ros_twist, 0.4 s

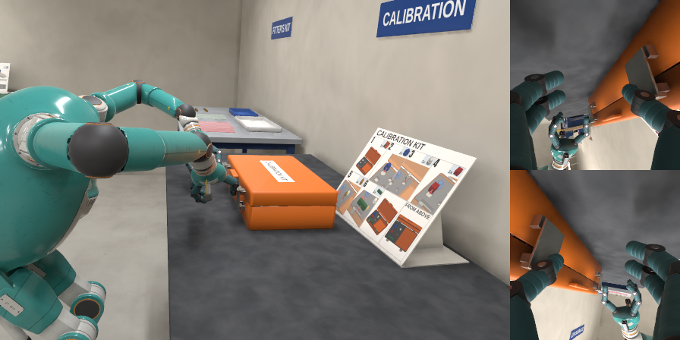R 490 -133 79, 31 64 -70, -95 21 -23, 66, tips 0 -43 146, 12 40 147, -12 41 147. L 490 143 79, 32 -63 -71, 95 21 24, 62, tips 0 38 145, 12 -41 147, -12 -40 147. Base. Camera 347 -1223 441, 21 94 -25, 98 -20 7

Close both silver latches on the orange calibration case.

right_twist: {linear: {x: -0.015, y: 0.001, z: -0.001}, angular: {x: 0.00, y: 0.00, z: 0.00}}
right_gripper: {position: 0.067}
right_thumb: {thumb_x: 0.000, thumb_y: 0.010, thumb_z: 0.000}
right_index: {index_x: 0.000, index_y: 0.000, index_z: 0.000}
right_middle: {middle_x: 0.000, middle_y: 0.000, middle_z: 0.000}
left_twist: {linear: {x: 0.017, y: 0.000, z: 0.001}, angular: {x: 0.00, y: 0.00, z: 0.00}}
left_gripper: {position: 0.069}
left_thumb: {thumb_x: 0.000, thumb_y: 0.010, thumb_z: 0.001}
left_index: {index_x: 0.000, index_y: 0.000, index_z: 0.000}
left_middle: {middle_x: 0.000, middle_y: 0.000, middle_z: 0.000}
cmd_vel: {linear: {x: 0.000, y: 0.000}, angular: {z: 0.000}}
